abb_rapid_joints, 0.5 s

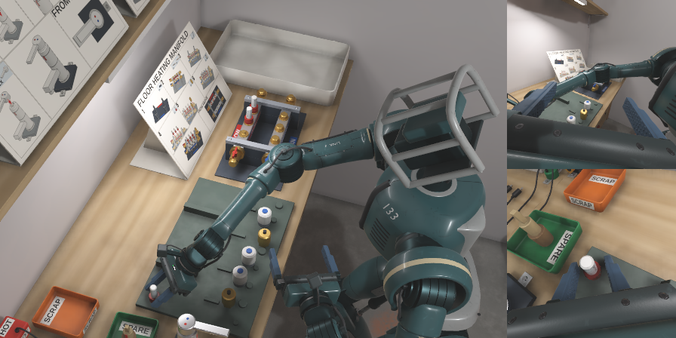R joints 77 -6 -95 48 -130 42 47, 666 119 833, 65 31 -69, 43 -90 0, 42. L joints 12 38 21 137 -64 72 -31, 322 160 1113, 23 -97 -7, -97 -22 -12, 110. Torso joints 333. Base. Camera 431 953 2241, 0 -68 -74, -100 -5 4
T_ROB_R: MoveAbsJ [77.2,-6.0,-95.2,48.3,-129.7,41.6,47.5], vmax, fine, tool0;
T_ROB_R: g_MoveTo 41.8;
T_ROB_L: MoveAbsJ [12.0,38.4,21.4,137.1,-63.5,72.4,-31.3], vmax, fine, tool0;
T_ROB_L: g_MoveTo 110.0;
Set_torso [333.1];
Set_base [0.0,0.0,0.0];

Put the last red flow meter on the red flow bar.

T_ROB_R: MoveAbsJ [76.8,-6.2,-95.2,47.6,-129.2,41.3,46.8], vmax, fine, tool0;
T_ROB_R: g_MoveTo 1.8;
